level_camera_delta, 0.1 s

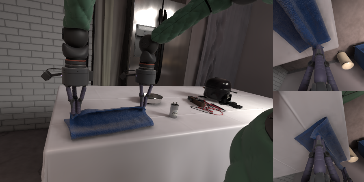R 45 205 664, 0 100 -1, 49 0 -87, 6. L -190 206 527, 1 100 0, 49 -1 -87, 5. Camera 295, 2 22 97, 100 -9 0

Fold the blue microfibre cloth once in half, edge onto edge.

R481537536501500500499 L479536536501500501499
